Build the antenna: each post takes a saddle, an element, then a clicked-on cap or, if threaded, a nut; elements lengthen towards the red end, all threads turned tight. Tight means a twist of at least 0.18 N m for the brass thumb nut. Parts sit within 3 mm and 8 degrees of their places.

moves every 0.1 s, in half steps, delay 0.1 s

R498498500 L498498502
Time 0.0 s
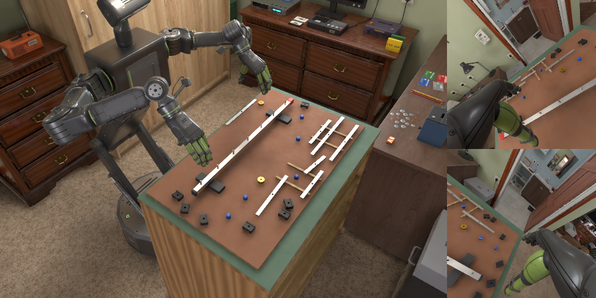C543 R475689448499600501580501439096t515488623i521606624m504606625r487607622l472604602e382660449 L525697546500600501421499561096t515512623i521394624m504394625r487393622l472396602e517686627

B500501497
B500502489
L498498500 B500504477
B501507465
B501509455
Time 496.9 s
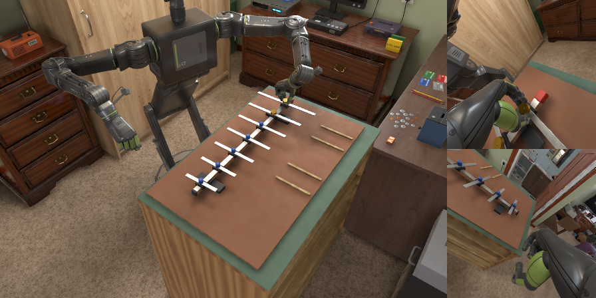C543 R410726493499600502575502434015t518526607i517568607m506543574r490540566l479539560e334680556 L567743585499600499555500416022t515471624i524434626m507435625r490458556l478458551e577679634

L501498504498420500500t500504500i500495500m500495500
L501498504498402500500
L501498504500398500500m500498500e505504570
L499498504498398500500t500502500r500500503l500501502
L498498502498398500500r500501504l501502506
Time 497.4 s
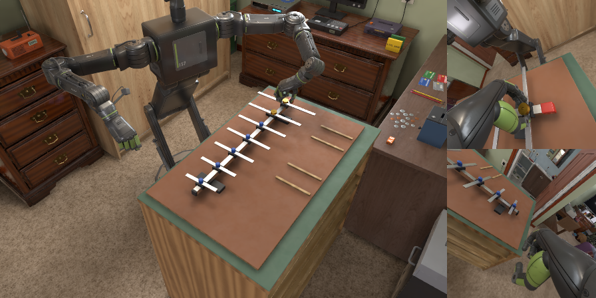C543 R410726493499600502575502434015t518526607i517568607m506543574r490540566l479539560e334680556 L567742586501600499598499479031t515475624i524429626m507430625r490458556l478459551e578680645

L499500504498398502500r500502507
L499498504498398502500r500500504l500500502
L498498502498398500500r500499503l500500502
L498498502498398500500i499500500r500500502
L496498503498406500500
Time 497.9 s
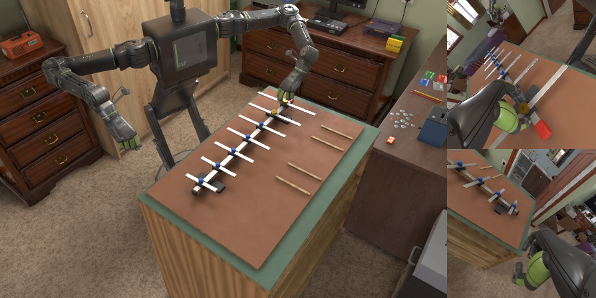C543 R410726493499600502575502434015t518526607i517568607m506543574r490540566l479539560e334680556 L567743586501600500565499576032t515476624i524429626m507430625r490458564l478460558e573681674

L496498503498416500500r500501501l500500501
L498500500498422500500r500501501l500500501
L498500500500426500500r500501501
L498498500500428500500r500500501
L500498500498428500500
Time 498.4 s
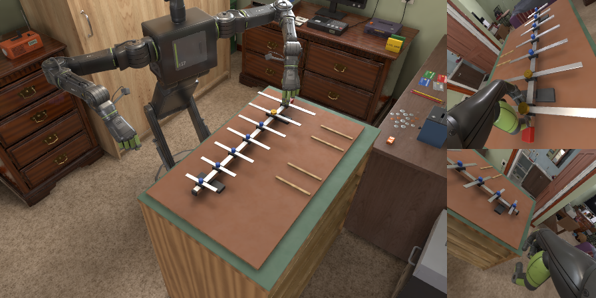C543 R410726493499600502575502434015t518526607i517568607m506543574r490540566l479539560e334680556 L566743586501600501497499600032t515476624i523429626m507430625r490460565l478461559e569681684

L500500500498426500500
L500498498498426500500
L502498498498420500500
L502500498500410500500
L502498498500402500500
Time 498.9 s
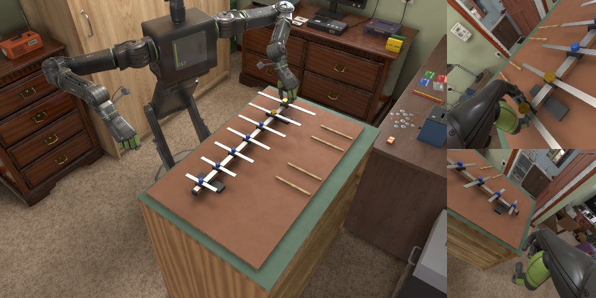C543 R410726493499600502575502434015t518526607i517568607m506543574r490540566l479539560e334680556 L566743586500600501430500571032t515476624i523429626m507430625r490460566l478461559e572682675

L500498498498398502500e534488388
L500498498498396502500
Re500502498 L504496499502396500500e515492383
L500500502502416500500
Re500488500 L500500502502458500500e503504459
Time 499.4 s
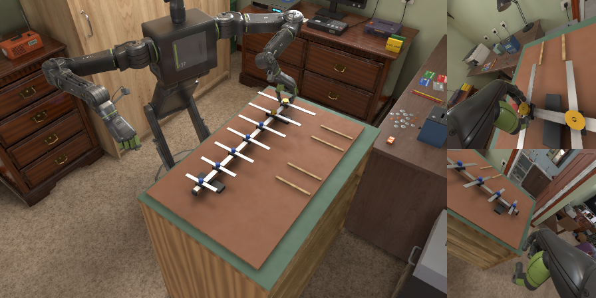C543 R410726492499600502575502434015t518526607i517568607m506543574r490540566l479539560e334681556 L567742585500600500401500488032t515476624i523429626m507430625r490460566l478461559e578681648

hold
hold
hold
hold
hold
L500498498
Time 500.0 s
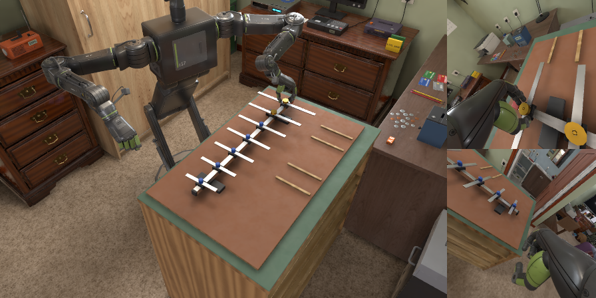C543 R410726493499600502575502434015t518526607i517568607m506543574r490540566l479539560e334679556 L567743586500600500401500483032t515476624i523429626m507430625r490460566l478461559e578682646

hold
hold
hold
L500500502500504500500t500495500i500506500m500505500
L500500502500508500500
L500500502500510500500i500506500m500505500
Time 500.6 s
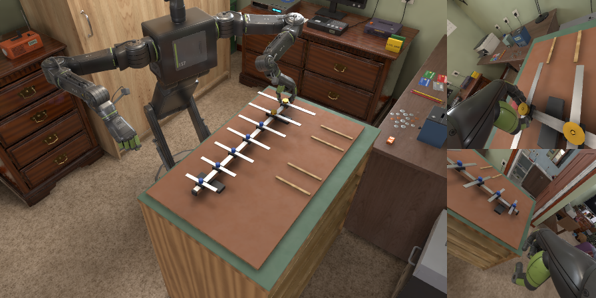C543 R410726493499600502575502434015t518526607i517568607m506543574r490540566l479539560e334679556 L567743585500600501401500484030t515475624i523431626m507431625r490460566l478461559e578682646

L500500502500512500500t500496500i500506500m500502500
L498498502500518500500t500501500i500506500m500499500
L498498502500526500500t500496499i500503499m500502499
L500500502500554500500t501491498i499504498m500505498r500500498l501500498
L499500504500584500500t501488497i499506498m499506498r500500497
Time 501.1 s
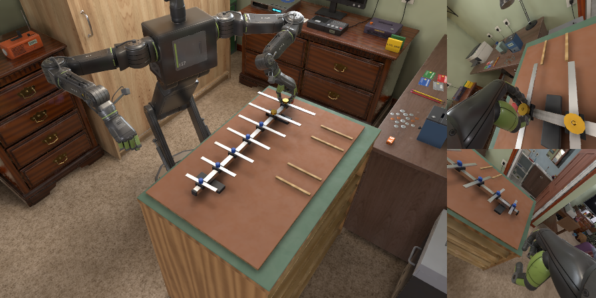C543 R410726493499600502575502434015t518526607i517568607m506543574r490540566l479539560e334679556 L567743585500600501400500506022t515472624i524436626m507434625r490460566l478461559e578681654

L499498504500598500500t501491498i499504499m500503499l501500497
L501498504500598500500t500490497i499505498m500504499r500500497
L501498504500594498500t500490497i499506498m500505499r500500497l500500498
L501498504500590498500t499488497i499507498r500500497l500500498
L503500504500582500500t499489497m500506498r500500497l500499498
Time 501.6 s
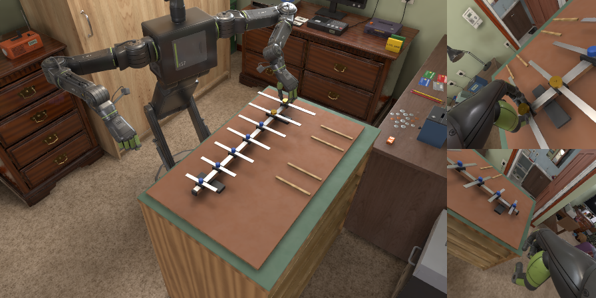C543 R410726493499600502575502434015t518526607i517568607m506543574r490540566l479539560e334679556 L566743586501600502442499581021t516471624i524436626m506435625r490460561l479460555e571681679

L502498502500576502500l500499498
L502498502500572502500r500499497l500499498
L504498501500570500500
L504498501500570500500
L504498501500572502500r499499499l500499499
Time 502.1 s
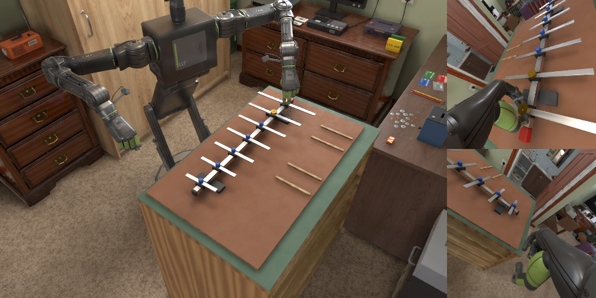C543 R410726493499600502575502434015t518526607i517568607m506543574r490540566l479539560e334679556 L566743586502600501509499600020t516471624i524436626m507435625r491459557l479459552e569681682

L504498499500578502500
L504498499500582500500
L504498499500588500500r500498499l500500499
L502498500502596500500
L502498498502600500500
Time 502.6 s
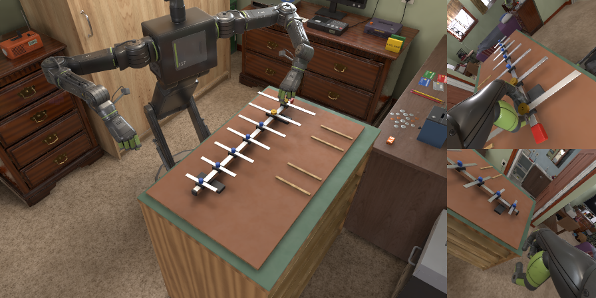C543 R410726493499600502575502434015t518526607i517568607m506543574r490540566l479539560e334679556 L567743586502600499576499565020t516471624i524436626m507435625r490457556l478458551e575682669

L502498498502600502500
L502498498502600502500
L502498498502602500500
L500498498502600498500
L500498498502602498500
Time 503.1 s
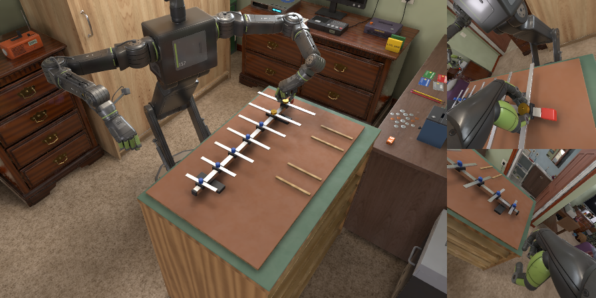C543 R410726493499600502575502434015t518526607i517568607m506543574r490540566l479539560e334679556 L567743586500600498597499476020t516471624i524436626m507435625r490457556l478458551e578685646

L500496498502602500500
L498496498504600497500t498489497
L498496498504570497500
L498496498502530500500
hold
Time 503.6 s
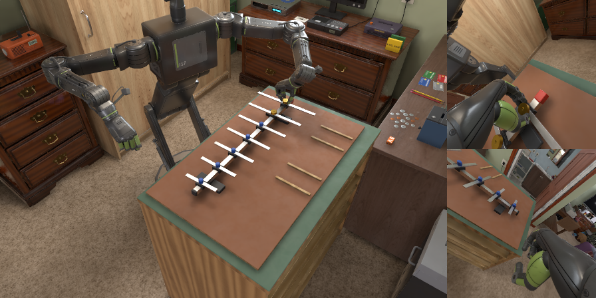C543 R410726493499600502575502434015t518526607i517568607m506543574r490540566l479539560e334679556 L568743585500600499553499415020t516471624i524436626m507435625r490457556l478458551e577685635

hold
L498496500500494500500t499493498i499505499m500504499
L498496500500482500500t500498500i500501500m500501500e501490506
L498496500500450500500t500502500i500498500m500499500e504482520
L498498500500418500500t500503500i500496500m500497500
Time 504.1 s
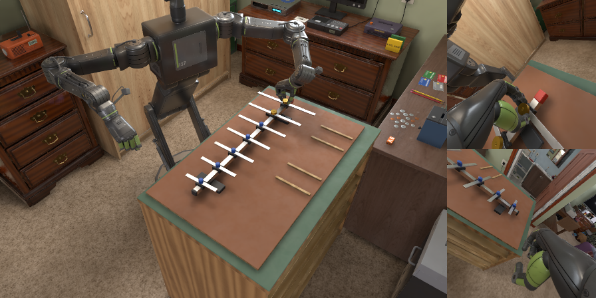C543 R410726493499600502575502434015t518526607i517568607m506543574r490540566l479539560e334679556 L567743585500600499559499420022t515472624i524435626m507434626r490457556l478458551e577683636

L500498502500402500500t500505500i500495500m500496500
L500496502498400500500
L501498504498400500500t500502500i500497500
L499498506498400500500i500499500r500501502l500501501
L499498504498402500500r500502506l501502505
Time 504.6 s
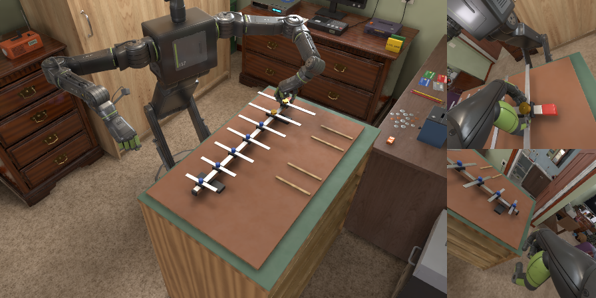C543 R410726493499600502575502434015t518526607i517568607m506543574r490540566l479539560e334679556 L567743585501600499600499499032t515476624i524429626m507430626r490457556l478458551e577685655

L499498504498402502500t500501500r500502504l501501504
L499498504498402502500r500502506l501501506
L498498502498402500500r500501505
L496498503498408500500l500501504
L496498503498414500500i500500499r500500502
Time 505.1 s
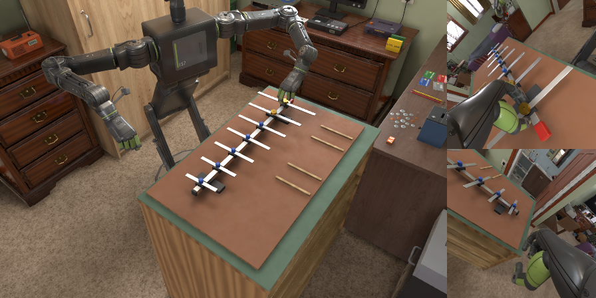C543 R410726493499600502575502434015t518526607i517568607m506543574r490540566l479539560e334679556 L567743586502600500560499580032t515477624i524429626m507430626r490460564l479461558e572683677

L498498500498420500500r500500501
L498500500498424500500
L498500500500428502500
L498500500500430502500
L500498500500428500500
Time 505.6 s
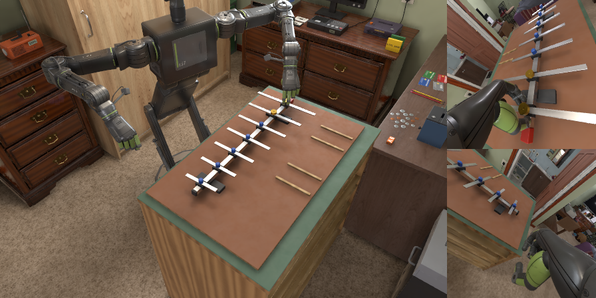C543 R410726493499600502575502434015t518526607i517568607m506543574r490540566l479539560e334679556 L566743586501600501492499600032t515477624i524429625m507430626r490460566l478461559e569681684

L502498500498426500500
L502498498498420500500e519506462
L502498498498412500500
L502498498498406500500
L500500498500402500500e532512397
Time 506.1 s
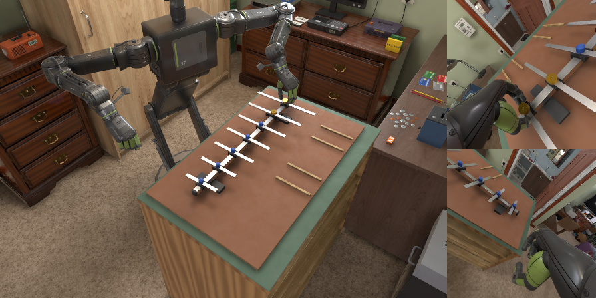C543 R410726493499600502575502434015t518526607i517568607m506543574r490540566l479539560e334679556 L566743586500600500426500567032t515477624i524429625m507430626r490460566l478461559e574684672

L500500498500400500500
L502498498500402500500
L500498500502434502500e506508424
L500500502502474502500
L501500504
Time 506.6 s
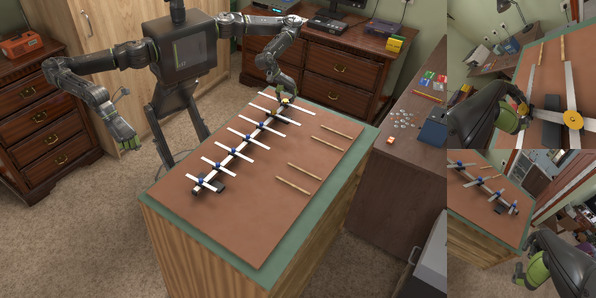C543 R410726492499600502575502434015t518526607i517568607m506543574r490540566l479539560e334679556 L567742585500600500400500497032t515477624i524429625m507430626r490460566l478461559e578686651

L501500504502500500500
hold
Lt500497500i500502500m499505499
L500500502500504500500t500495500i500504500m499506499
L500500502500508500500
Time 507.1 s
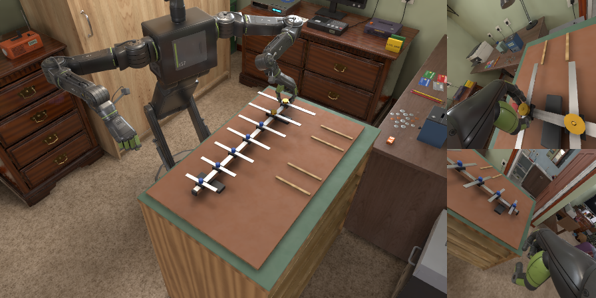C543 R410726493499600502575502434015t518526607i517568607m506543574r490540566l479539560e334679556 L567743585500600501400500497029t515475624i524430625m506432625r490460566l478461559e578686651

L500500502500510500500t500496500i500504500m500505500
L498500502500512500500t500496500i500504500m500499500
L498498502500516500500t500501500i500504500
L500500502500522500500i500504500
L501500504500548500500t500497499i499500500m500503499
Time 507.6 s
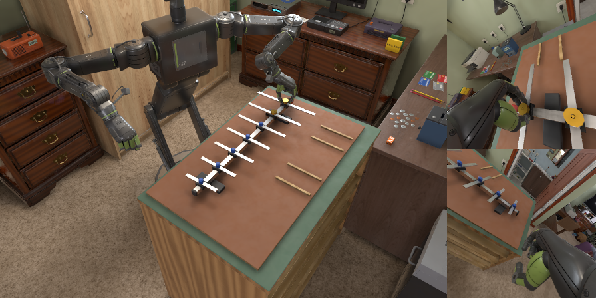C543 R410726493499600502575502434015t518526607i517568607m506543574r490540566l479539560e334679556 L567743585500600501400500509023t516472624i524436625m506433625r490460566l478461559e577686655

L501500504500580500500t500491498i499502499m500505499r500500498l501499498
L501498504500596500500t500488498i499503499m500506499r500500497
L501498506500598500500t500488497i499505498l501499497
L503498504500594500500t499487496i499506498m500505498r500500497
L503498504500586500500m500506497r500500497l500500498
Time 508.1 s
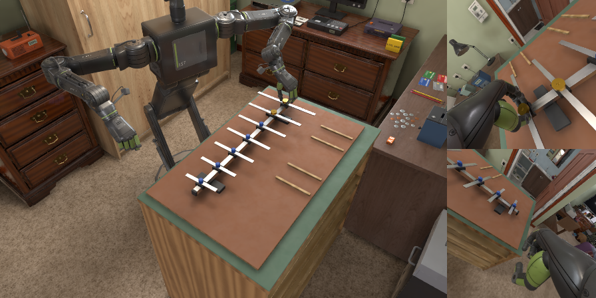C543 R410726493499600502575502434015t518526607i517568607m506543574r490540566l479539560e334679556 L566743586500600502436499576020t517470624i523435625m506435625r490460563l479460557e571682678

L503498504500580500500t498489497r500500497l500500498
L504498501500574500500r500500497l500500498
L504498501498570500500
L504496501498570500500r500499497l500499498
L504496501500572500500
